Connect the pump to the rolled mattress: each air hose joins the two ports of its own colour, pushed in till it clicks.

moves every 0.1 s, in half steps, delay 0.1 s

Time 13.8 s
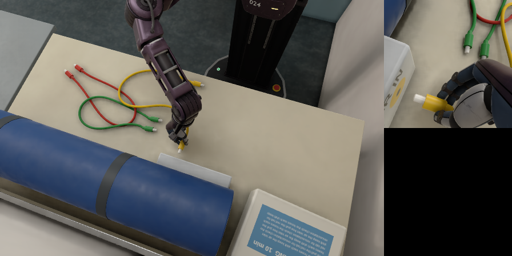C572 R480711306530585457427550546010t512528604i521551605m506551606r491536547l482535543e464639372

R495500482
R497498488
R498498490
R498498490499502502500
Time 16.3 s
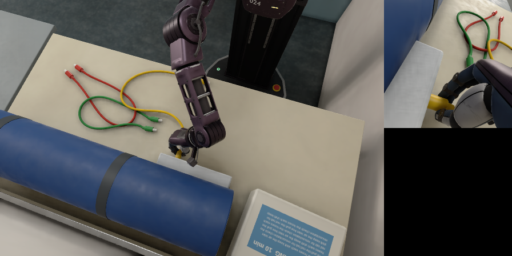C572 R479711298492596472415508552009t512531604i519554606m508552606r491536547l482535543e492641357

hold
hold
R501502489
R502502496
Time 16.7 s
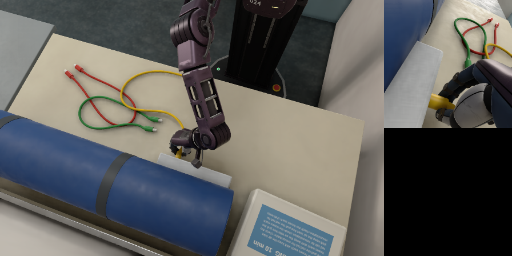C572 R479711298490596473415506552009t512531603i519554606m508553606r491536547l482535543e492640357

R505502503
R507502508t503520491i499486495m497487494
Rt500507498i500495499m498495499
Rt499499500i499501500m500501500
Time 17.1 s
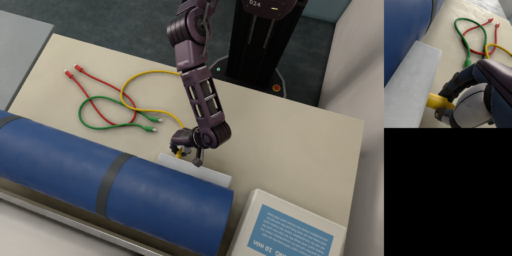C572 R479711298490595471415506552010t513531604i520554606m507553606r491536547l482535543e491638357

Rt499497500i499503500m501503500
Rt499495500i499504500m501505499
Rt500491500i499506499m499506499r500500503l500499503
Ri500504499m499504499r500499503
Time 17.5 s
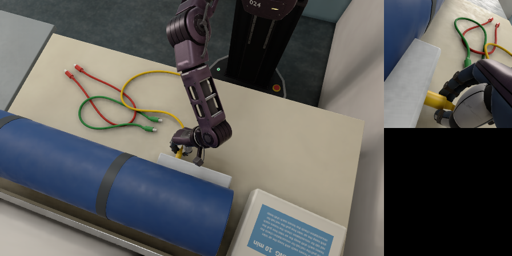C572 R480711299490595472414506551018t512527604i519558606m508557606r491536547l482535543e491638357

Ri500500499r500498506l501498505
Rt500498501i501498500m498500500r500499503l500499502
Rr500500503
R503496504m499499500r500500502l500500501
